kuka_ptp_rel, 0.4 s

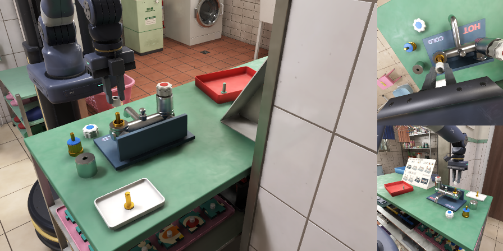R joints 5 41 66 0 73 -2, 588 -45 173, 0 1 -100, 5 100 1, 22. Torso joints 525. Base. Camera 1280 -358 552, -66 53 -54, 63 78 1

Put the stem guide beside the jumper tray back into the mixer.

PTP_REL {A1 0.10, A2 1.80, A3 1.74, A4 0.01, A5 -3.53, A6 -0.12}
GRIP(0.3)
